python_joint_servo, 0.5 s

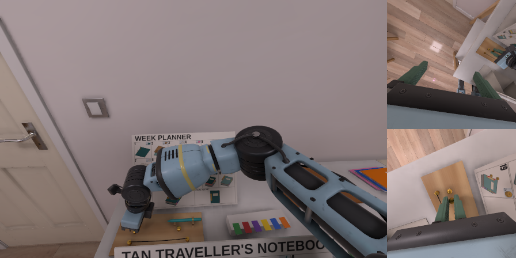R joints 115 4 -109 84 90 -60 12, 494 70 53, 8 19 -98, 93 -38 0, 13. L joints 1 133 32 102 129 -84 31, 451 345 350, 0 0 -100, 0 -100 0, 110. Torso joints 428. Base. Camera 189 -27 564, 83 -27 -49, -31 -95 0
right.servo_j([2.007, 0.075, -1.908, 1.460, 1.575, -1.040, 0.210])
right.gripper.move(0.013)
left.servo_j([0.020, 2.327, 0.564, 1.782, 2.247, -1.463, 0.540])
left.gripper.move(0.110)
torso.move(0.428)
base.move(0.000, 0.000, 0.000)

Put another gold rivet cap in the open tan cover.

right.servo_j([2.068, 0.432, -1.936, 1.746, 1.613, -1.061, -0.203])
right.gripper.move(0.000)
left.servo_j([0.018, 2.327, 0.563, 1.783, 2.246, -1.461, 0.541])
